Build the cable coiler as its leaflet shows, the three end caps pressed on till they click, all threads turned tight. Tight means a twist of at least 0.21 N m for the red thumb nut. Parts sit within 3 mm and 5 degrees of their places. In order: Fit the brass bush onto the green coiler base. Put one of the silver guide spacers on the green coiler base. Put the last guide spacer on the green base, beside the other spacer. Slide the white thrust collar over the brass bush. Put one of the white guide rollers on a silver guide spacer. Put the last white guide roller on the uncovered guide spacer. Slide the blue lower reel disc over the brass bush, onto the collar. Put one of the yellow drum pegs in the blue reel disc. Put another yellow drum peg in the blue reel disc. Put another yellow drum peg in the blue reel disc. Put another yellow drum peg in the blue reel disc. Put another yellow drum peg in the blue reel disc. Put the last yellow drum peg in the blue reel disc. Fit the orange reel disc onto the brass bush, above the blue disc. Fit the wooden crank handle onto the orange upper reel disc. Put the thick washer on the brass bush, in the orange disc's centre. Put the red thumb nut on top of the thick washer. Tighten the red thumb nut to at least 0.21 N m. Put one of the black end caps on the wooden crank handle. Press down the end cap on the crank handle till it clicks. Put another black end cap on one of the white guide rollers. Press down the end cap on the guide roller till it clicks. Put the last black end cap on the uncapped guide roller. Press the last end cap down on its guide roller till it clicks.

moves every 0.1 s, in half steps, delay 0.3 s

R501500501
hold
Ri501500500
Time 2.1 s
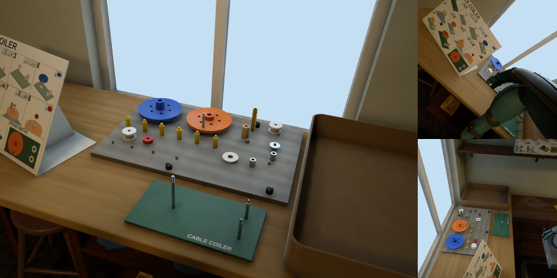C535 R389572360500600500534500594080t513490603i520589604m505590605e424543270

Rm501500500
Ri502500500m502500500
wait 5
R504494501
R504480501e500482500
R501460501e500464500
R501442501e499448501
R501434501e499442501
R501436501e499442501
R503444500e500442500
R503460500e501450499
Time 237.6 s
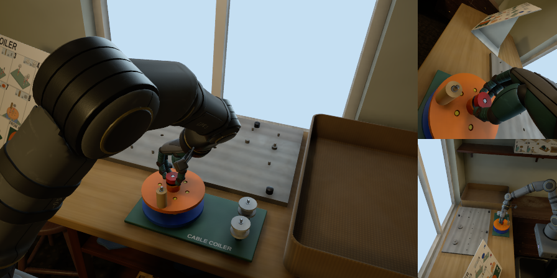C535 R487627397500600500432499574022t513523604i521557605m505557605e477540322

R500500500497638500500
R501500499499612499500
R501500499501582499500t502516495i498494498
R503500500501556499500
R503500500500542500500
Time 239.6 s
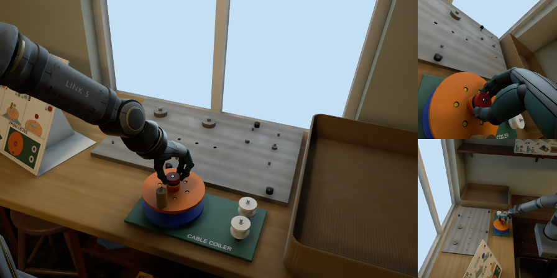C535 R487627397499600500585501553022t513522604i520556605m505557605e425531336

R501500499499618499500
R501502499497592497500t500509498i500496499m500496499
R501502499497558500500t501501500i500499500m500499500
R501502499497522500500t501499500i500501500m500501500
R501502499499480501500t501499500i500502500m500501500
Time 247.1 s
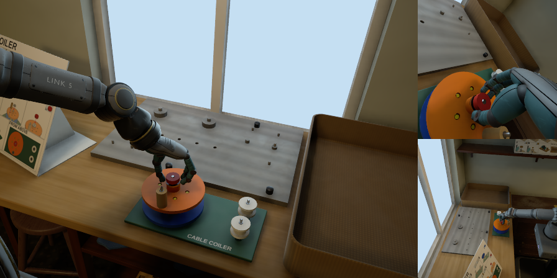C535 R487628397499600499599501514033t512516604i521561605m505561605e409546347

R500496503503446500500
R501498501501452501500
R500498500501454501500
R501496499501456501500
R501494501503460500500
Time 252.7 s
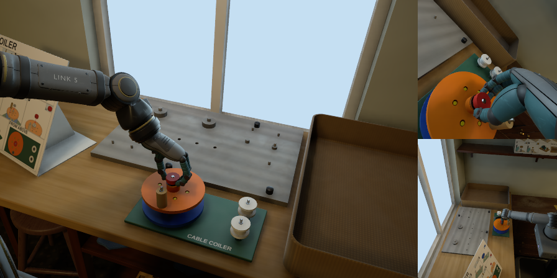C535 R487627397500600501592500461023t511521604i520557605m505556605e408554354

R501500499500378500500t501495500i500504500m500505500
R500502497500366500500
R499502499500372500500
R500500500501398499500t500499500
R500498503503422500500
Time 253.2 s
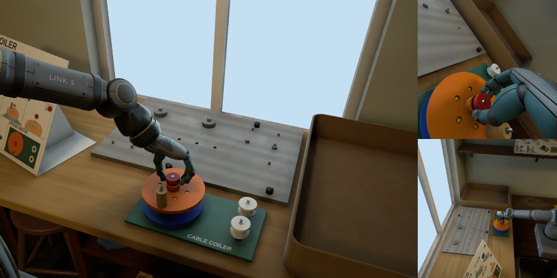C535 R487627397499600500600501499030t512517604i520561605m506560605e410546348

R500498503503440500500t500501500
R501498501501446501500
R500498500501450501500
R501496499501454501500
R501494501501458501500
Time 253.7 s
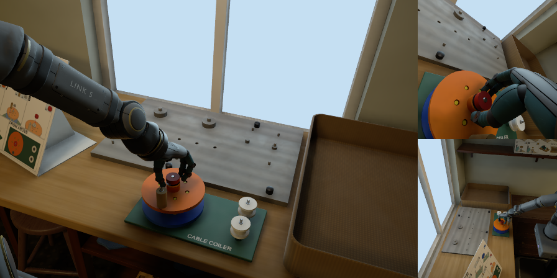C535 R487628397500600499578501562035t513515604i520563605m506563605e429530335

R501494501503462500500
R501494501503464500500
R501496501501466501500e555500469
R500496503501466501500
R500496503501466501500
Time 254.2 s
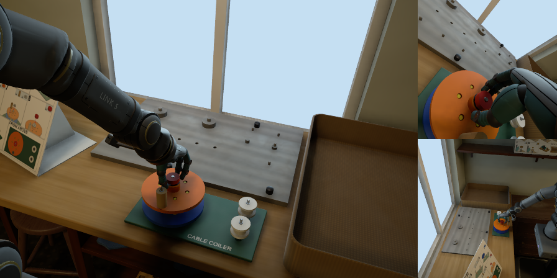C535 R487628397499600499556501583034t513516604i520563605m506563605e445527326

R500496503501464501500
R501498501500446500500e563514469
R501498501501416501500
R503496503503388500500
R504494501504370501500
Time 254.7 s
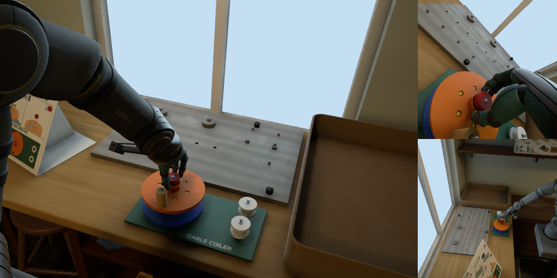C535 R487628397500600499535501594034t513516604i520563605m506563605e455527321

R506494500504374501500t500504500i500496500m500495500
R506498497503390500500
R506502497500420500500t500504500i500496500m500495500
Rt500504500i500496500m500495500
R501502499499478501500i500498500m500501500
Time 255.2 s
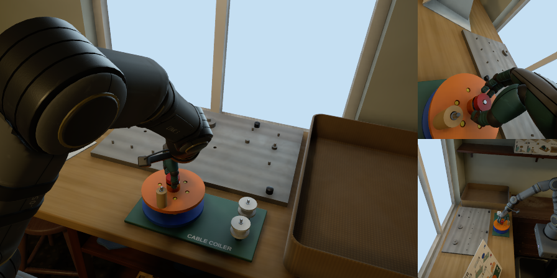C535 R486627398500600500468500595033t513516604i520562605m506562605e473535315

Rt500504500i500501500m500501500
R501502499500498500500t500502500i499498500m500497499
Rt501508498i499495499m500493498
Rt501513496i499491498m499490497
Rt501514496m499490497
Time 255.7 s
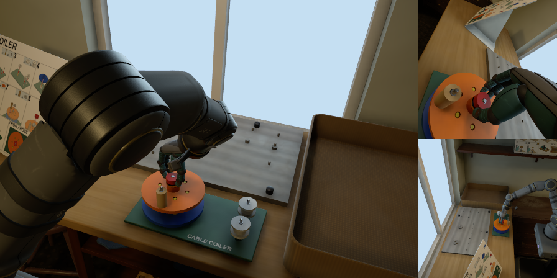C535 R487628397500600500437500578025t513521604i520559605m506559605e480541317

R500500500500514500500t501514496i499491498m499490497
R500500500500538500500m500490497
R500498500500570500500i499492498
R500500500500600500500
R500500500499618501500
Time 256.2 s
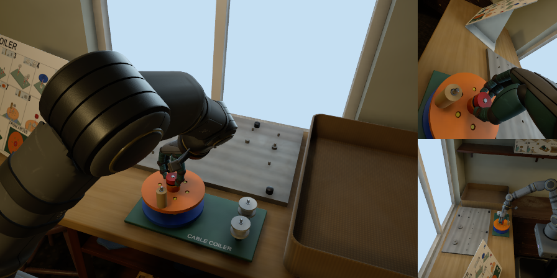C535 R487628397500600500438500578022t513523604i520557605m505557605e480541317

R500502500499624501500
R501502499497616500500
R501500499499592499500
R501500499501568499500
R501500499501548499500
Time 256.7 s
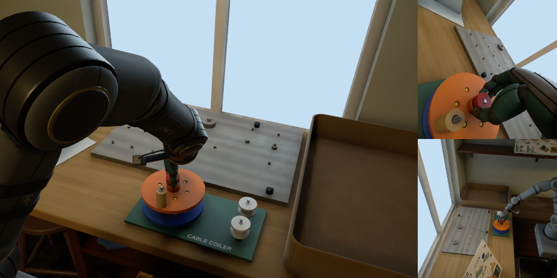C535 R487628397499600499495501600022t513522604i520556605m505556605e467532316

R501502499500540500500
R500502500500536500500
R500502500499536499500
R501502499499534499500
R501502499499536499500
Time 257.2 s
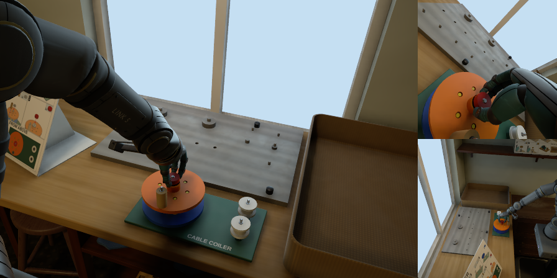C535 R487628397499600500542500591022t513522604i520556605m505556605e451527323

R501502499499542499500e426510540
R501502499499548499500
R503500500499554499500
R503500500497556497500
R503500500497566497500
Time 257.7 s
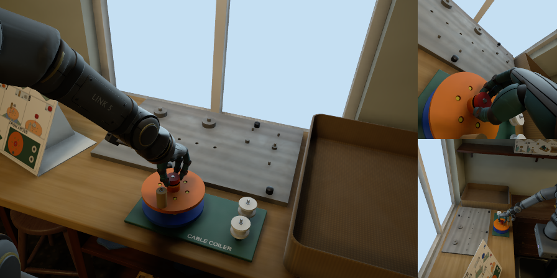C535 R487628397499600501563500577022t513522604i520556605m505556605e439527329

R503500500497588497500e383570565
R503500500497612497500
R501500499497628497500
R500500500497630497500
R500500500497614497500
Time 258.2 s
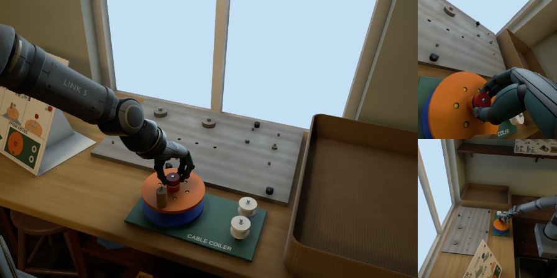C535 R487628397498600500589501546022t513522604i520556605m505556605e421534339

R500500500497590497500t500511497i499497499m500495498
R501500499499558499500t500503500i500499500m500499500
R501502499499526499500t501499500i500501500m500501500
R501502499500484500500t501498500i500501500m500501500
R500500500499446501500t501498500i500502500m500502500
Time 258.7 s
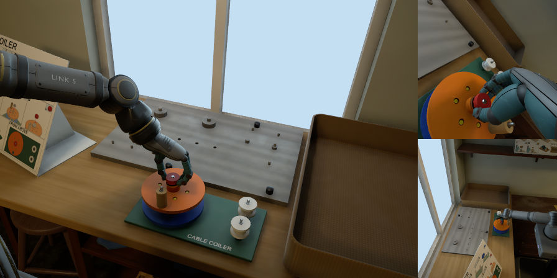C535 R487628397499600501595501469022t513521604i520556605m505556605e408553353

R500500500499408501500t501498500i500503500m500502500
R501500499500382500500t500496500i500505500m500505500
R501500499500366500500t500497500m500505500
R500502497501368501500i500503500
R500500500503392500500
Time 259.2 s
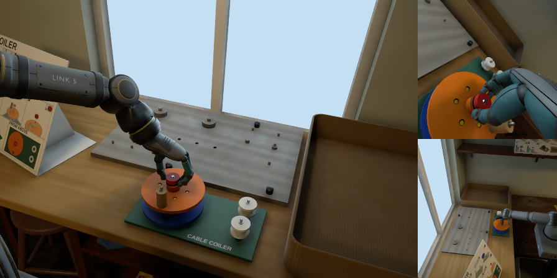C535 R487628398499600500598501479028t513518604i520558605m506558605e408551351

R499498501503418500500
R499496501503438500500
R500498500503448500500
R501498501501450501500
R501498501501454501500
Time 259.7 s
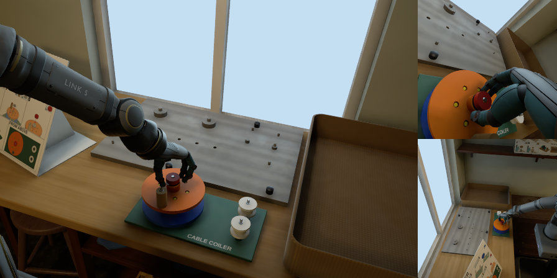C535 R487628397499600499584501555035t513515604i520562605m506563605e425532337

R501494501503458500500
R501494501503462500500
R501494501501464499500
R501496501500464500500e556500468
R500496503501466501500
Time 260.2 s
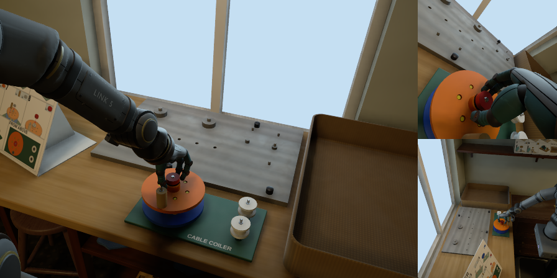C535 R487629397499600499561501579035t513515604i520562605m506563605e441527328

R500496503501466501500
R500496503501466501500
R501496501501460501500e552510472
R501498501501432501500
R503498503501400501500
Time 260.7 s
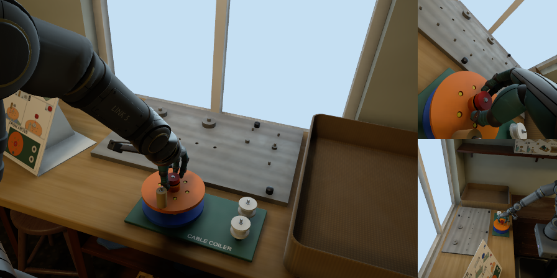C535 R487628397500600499541501591035t513515604i520562605m506563605e452527322

R503496503503376500500e610550472
R504494501504366501500t500504500i500498500m500497500
R504496498504380501500t500506500i500496500m500495500
R504500496501404501500m500495500
R504502496500438500500t500505500i500496500m500494500
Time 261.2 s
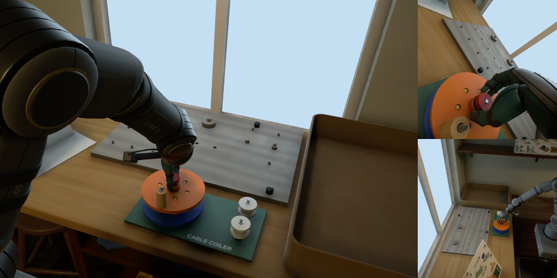C535 R486628397500600499493501600035t513515604i520562605m506563605e467532316

R503504497t499499500i500496500m500494500
Rm500499500
R501502499t499504499i499500500m500498499
Rt500512497i499497499m500495497
Rt501517496i499494499m499492497
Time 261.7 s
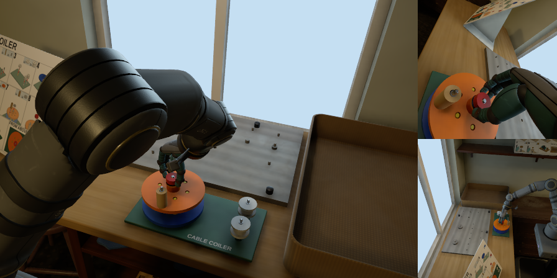C535 R487627397500600500437500578025t514520605i521558605m506557606e479541317

R501500499500504500500t502520494i499490497m499489496
R500500500500522500500t504531487i498484495m499483493
R500500500500546500500t506538481i497480492m499479490
R499500501500576500500t506538480i497480492
R499500501500600500500t506539479i497478492m501480490
R499500501500616500500m505483492
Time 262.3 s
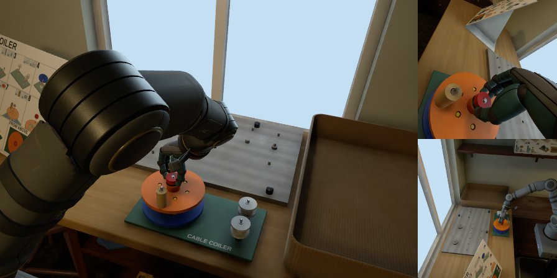C535 R487628397500600500438500578021t512523604i520557605m505556605e479541317

R494500500499618501500i496478491
R491500497499598501500
R497500500500574500500
R499500501500554500500
R499500501499544499500t513537479i496477490m504487493
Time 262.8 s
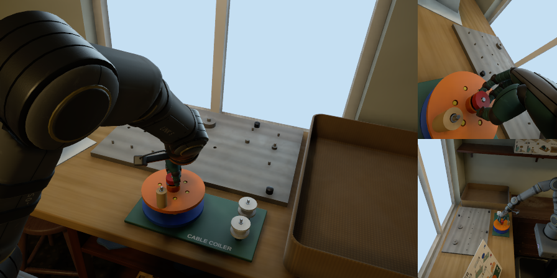C535 R487628397500600500496500600015t507525603i522556605m502550604e467532316

R497500503499540499500
R496500502499538499500
R494500503500536500500t514535480i488479490
R494500503500536500500t516534480i488478489
R494500503500536500500
